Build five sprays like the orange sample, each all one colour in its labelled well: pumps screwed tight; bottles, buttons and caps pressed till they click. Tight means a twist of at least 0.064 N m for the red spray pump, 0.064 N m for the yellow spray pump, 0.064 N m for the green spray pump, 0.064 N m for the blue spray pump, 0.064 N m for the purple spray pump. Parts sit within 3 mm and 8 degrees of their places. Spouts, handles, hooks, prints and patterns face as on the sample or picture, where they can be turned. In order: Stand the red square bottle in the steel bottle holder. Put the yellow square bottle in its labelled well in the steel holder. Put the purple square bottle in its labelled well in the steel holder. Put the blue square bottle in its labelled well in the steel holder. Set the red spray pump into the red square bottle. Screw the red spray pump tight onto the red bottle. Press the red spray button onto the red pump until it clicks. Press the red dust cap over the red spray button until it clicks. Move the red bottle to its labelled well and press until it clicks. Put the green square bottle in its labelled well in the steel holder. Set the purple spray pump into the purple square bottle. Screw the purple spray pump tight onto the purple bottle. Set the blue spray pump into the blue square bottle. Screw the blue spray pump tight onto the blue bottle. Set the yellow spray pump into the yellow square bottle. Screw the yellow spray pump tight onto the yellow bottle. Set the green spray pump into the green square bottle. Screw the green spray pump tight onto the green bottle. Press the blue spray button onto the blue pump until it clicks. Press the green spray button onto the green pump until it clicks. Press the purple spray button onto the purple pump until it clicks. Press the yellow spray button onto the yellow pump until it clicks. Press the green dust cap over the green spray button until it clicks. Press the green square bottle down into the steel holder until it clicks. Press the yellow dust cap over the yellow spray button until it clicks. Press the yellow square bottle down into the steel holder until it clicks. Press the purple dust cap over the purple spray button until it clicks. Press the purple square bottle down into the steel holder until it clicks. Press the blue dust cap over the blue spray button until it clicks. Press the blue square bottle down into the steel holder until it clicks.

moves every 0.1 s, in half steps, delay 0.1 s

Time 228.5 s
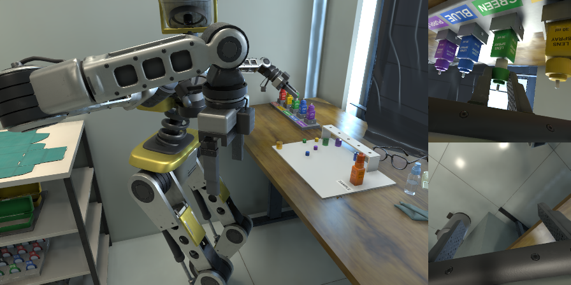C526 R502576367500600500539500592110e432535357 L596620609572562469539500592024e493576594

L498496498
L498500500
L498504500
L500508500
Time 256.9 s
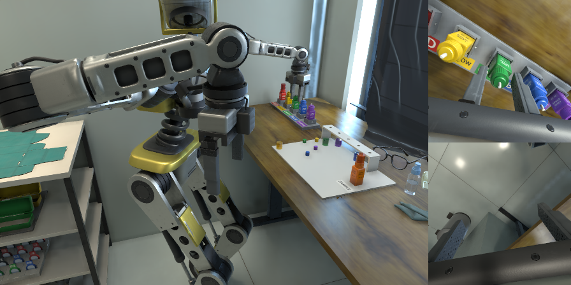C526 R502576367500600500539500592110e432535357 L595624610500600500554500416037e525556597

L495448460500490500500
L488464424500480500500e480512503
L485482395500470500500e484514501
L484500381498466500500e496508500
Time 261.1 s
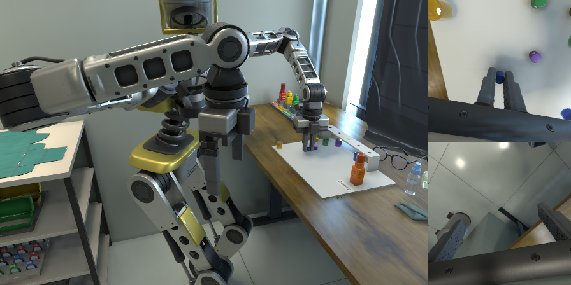C526 R502576367500600500539500592110e432535357 L581636505500600500600500509013e569549567

L517448589500430500500
L521454599500422502500
L521458601500418502500
L521462601502418500500
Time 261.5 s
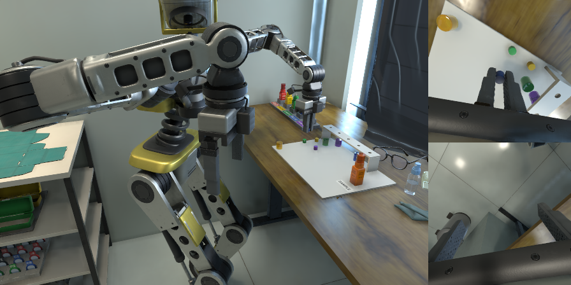C526 R502576367500600500539500592110e432535357 L585625524500600499580501560013e554548583

L521462601502418500500
L521460603500418500500
L523462603500418500500
L523466601502418500500
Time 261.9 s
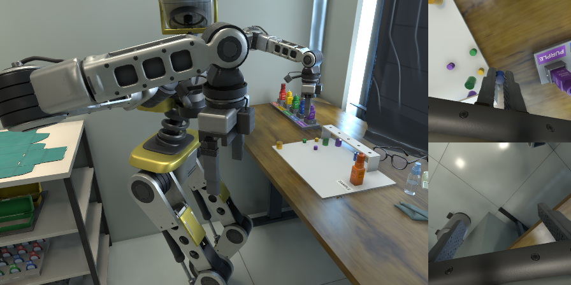C526 R502576367500600500539500592110e432535357 L590617547500600499530501595013e538550593

L523472601502418500500e460516513
L521480601500418500500
L521490601500418500500
L521496601502420500500
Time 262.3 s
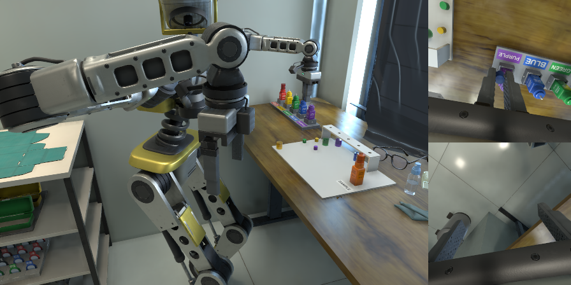C526 R502575367500600500539500592110e432535357 L594611569500600499468501595013e528553597

L519502593502426502500
L517506583502434500500
L514508564502448500500
L509506544502464500500
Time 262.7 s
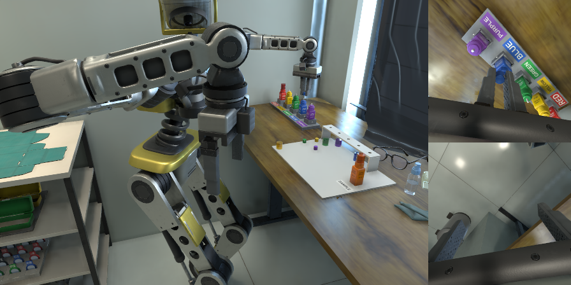C526 R502576367500600500539500592110e432535357 L598612588500600500424500565013e527553597

L505502522500482498500
L502500508500494498500
L500500500
hold
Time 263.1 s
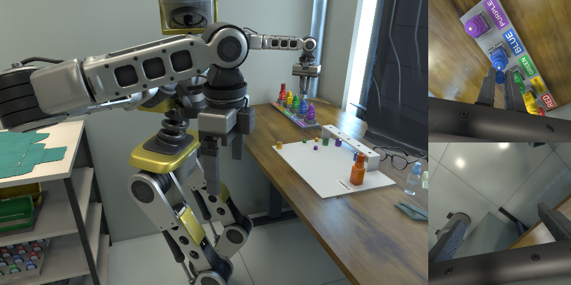C526 R502576367500600500539500592110e432535357 L599612593500600500416500555013e527552597

hold
hold
L500512498
L500522498
L500522500e502504498
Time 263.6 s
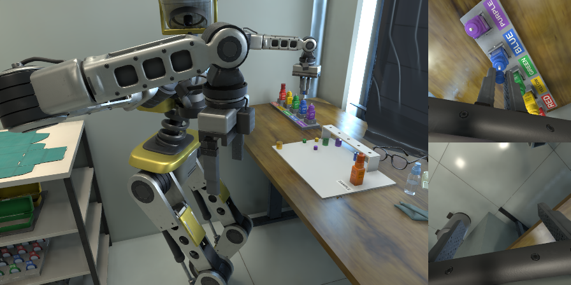C526 R502576367500600500539500592110e432535357 L599613592500600500416500555013e527552597

L502516500e504506498
L500514500e506506498
L500514500
L498518502
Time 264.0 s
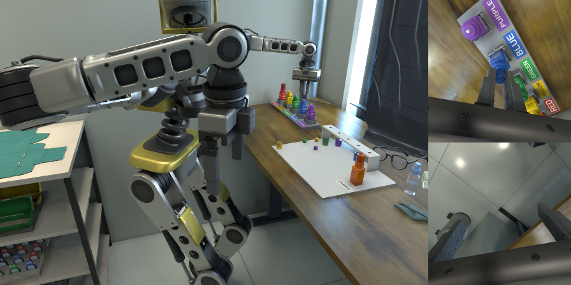C526 R502576367500600500539500592110e432534357 L599617592500600500416500555013e528553597

L496524506500500502500
L494530508
L494534508
L494534508
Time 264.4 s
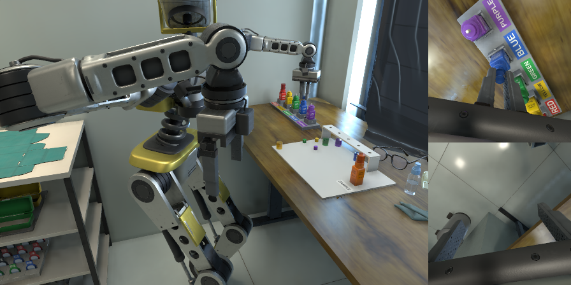C526 R502576366500600500539500592110e432534357 L599618592501600500417501555013e528553597

hold
hold
hold
L494516502
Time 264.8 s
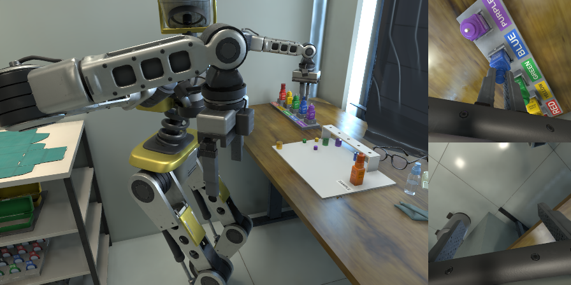C526 R502576366500600500539500592110e432534357 L600619593501600500417501555013e528553597

L496504498
L498504498
L500504500500500500514
L498504500500500500500
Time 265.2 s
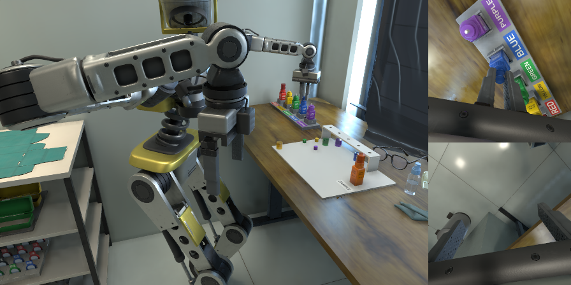C526 R502576367500600500539500592110e432535357 L599619592500600500417500555013e528553597

hold
L500500500
L500498500500502500500
L500498500500516500500
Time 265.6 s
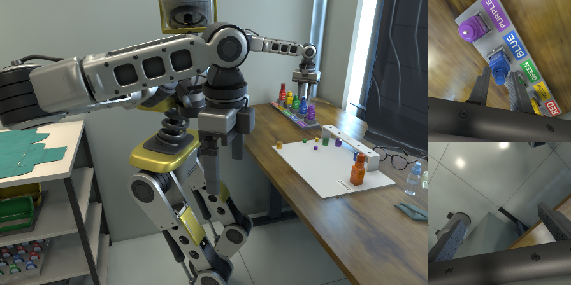C526 R502575367500600500539500592110e432534357 L599619592500600500417500555027e528553597

L500498500500530500500
L500496500500532500500
L500496500500528500500
L500498500500516500500
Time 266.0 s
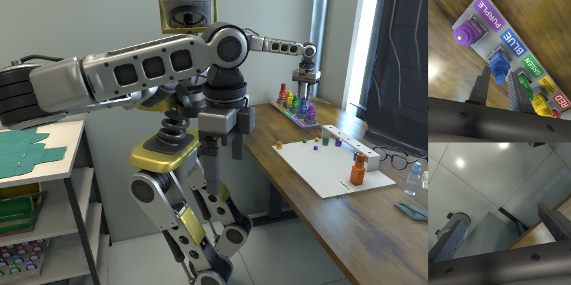C526 R502575367500600500539500592110e432534357 L599618592500600500427500569027e528553597

hold
hold
L500500500500518500500
L500500500500540500500
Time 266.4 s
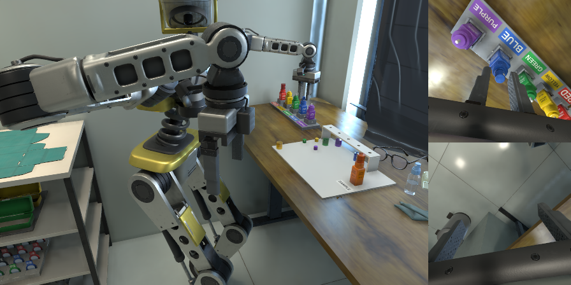C526 R502576367500600500539500592110e432534357 L599618592500600500432500574027e528553597

L500500500500554500500
L500500500500558500500
L500500500500552500500
L500500500500540500482
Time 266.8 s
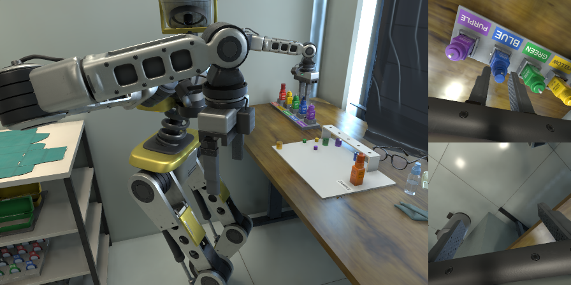C526 R502576367500600500539500592110e432534357 L599618592500600500463500593027e528552597

L500500500500520500500
L500502500500506500500
hold
L500500500
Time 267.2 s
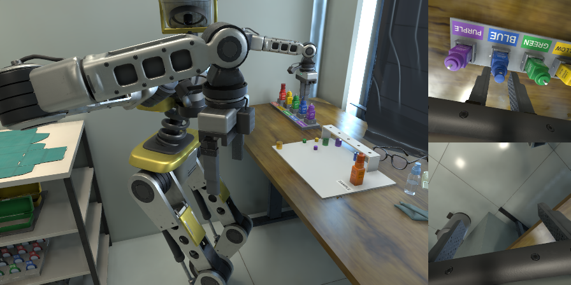C526 R502576367500600500539500592110e432534357 L599618592500600500481500598027e528552597

hold
hold
hold
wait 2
L500500500500488500500
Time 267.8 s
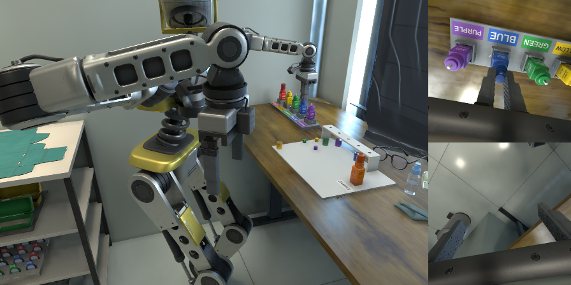C526 R502576367500600500539500592110e432534357 L599618592500600500481500598014e528552597

L500500500500474500500e500504500
L500500500500472500500
L500500500500478500500
L500500500500486500500
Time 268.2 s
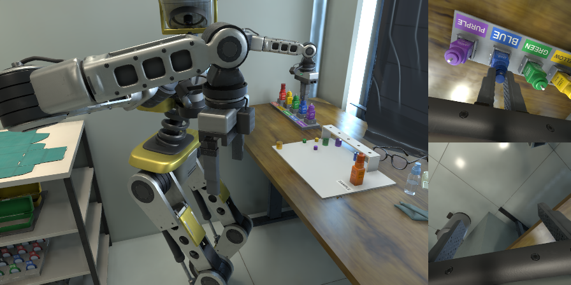C526 R502575367500600500539500592110e432535357 L599618592500600500465500594014e528553597

hold
hold
L500500500500500500515
hold
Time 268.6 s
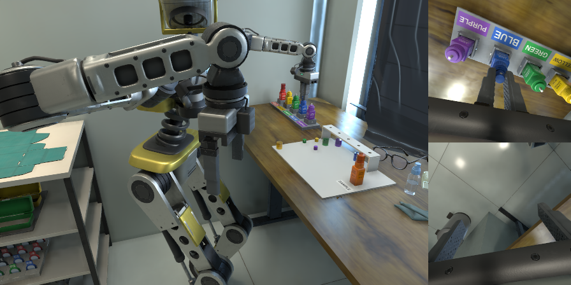C526 R502576367500600500539500592110e432535357 L599618592500600500462500592014e528553597

hold
hold
L500498498
L498480494
L495462482500498500500
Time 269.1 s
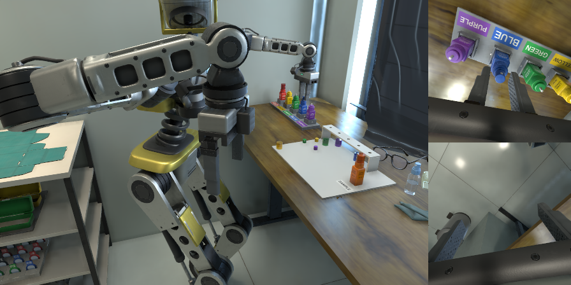C526 R502576367500600500539500592110e432535357 L599618592500600500462500592029e528552597

L490474450500492500500
L483498417500486500500
L477516399500484500500e502504498
L475526391500482500500e516502495
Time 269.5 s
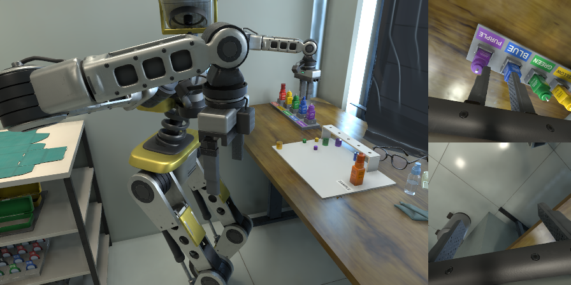C526 R502576367500600500539500592110e432535357 L596614579500600500455500589029e527552597

L476530387500482500500e528494491
L474532387498482502500e536490487
L474532387498482500500
L475532391498482500500
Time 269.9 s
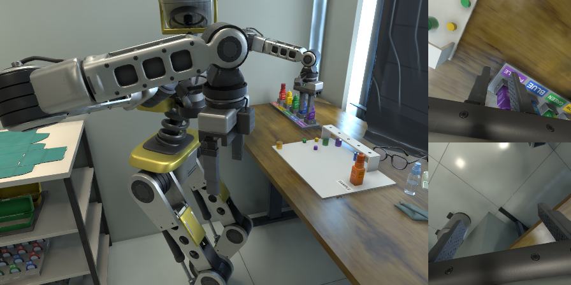C526 R502576367500600500539500592110e432535357 L591621554500600500444499583029e532552596

L477530401498484500500
L481526413500486500500
L484520431500488500500
L488514452498492502500
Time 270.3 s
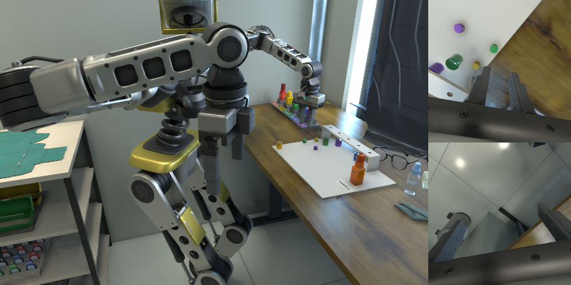C526 R502576367500600500539500592110e432535357 L586627534500600501435499576029e545549590

L495506476498496500500
hold
hold
hold
hold
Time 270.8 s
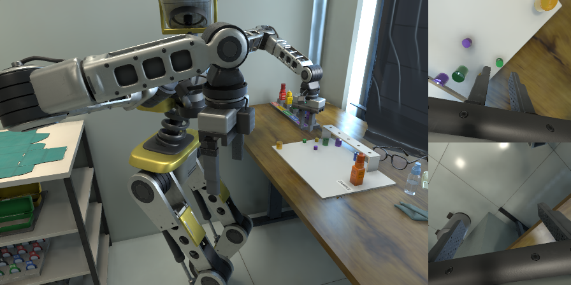C526 R502576367500600500539500592110e432535357 L585628529500600500433500574029e549548587

L500520500
L500540500
L500548502
L500546502
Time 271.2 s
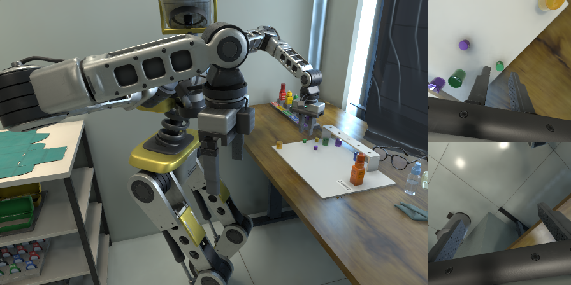C526 R502576367500600500539500592110e432535357 L585633529500600500433500574029e550549586

L500542500
L500534500
L500518500
hold
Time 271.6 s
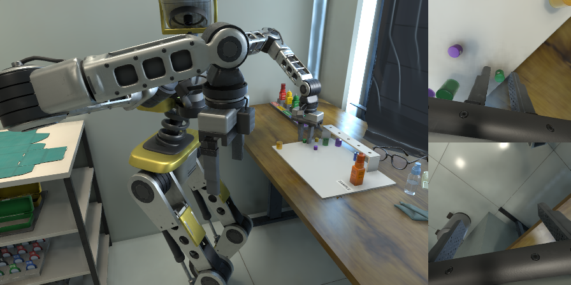C526 R502576367500600500539500592110e432535357 L585642529500600500433500574029e553551583

hold
L500500500500500500471
hold
hold
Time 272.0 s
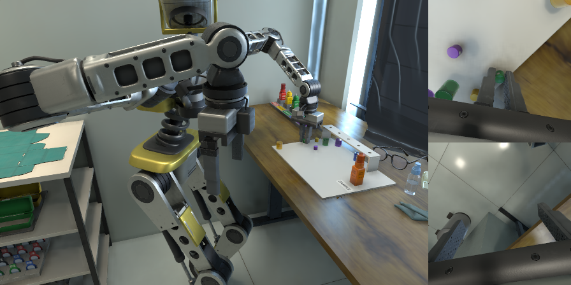C526 R502576367500600500539500592110e432535357 L585642529500600500433500574013e554551583

hold
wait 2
L500478504
L501454516500504500500
L507442544500516500500
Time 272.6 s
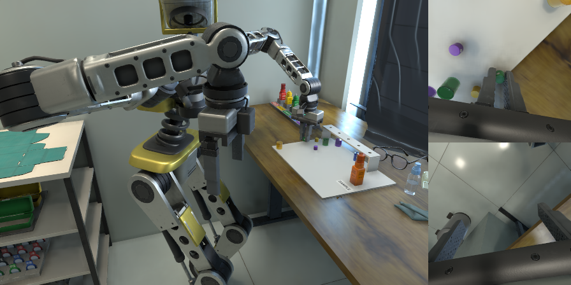C526 R502576367500600500539500592110e432535357 L585639530500600500433500574013e553550584

L510440576500528500500
L513442598500536500500
L515444611502540502500
L514446617502544502500
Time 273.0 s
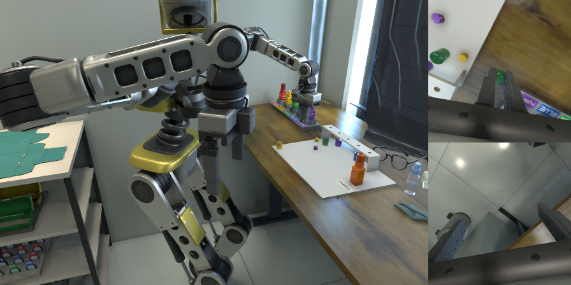C526 R502576367500600500539500592110e432535357 L588626548500600499451501587013e538550593

L514450619500544500500
L514454619500546500500e448514514
L516460621502546500500e462518509
L518470623502546500500
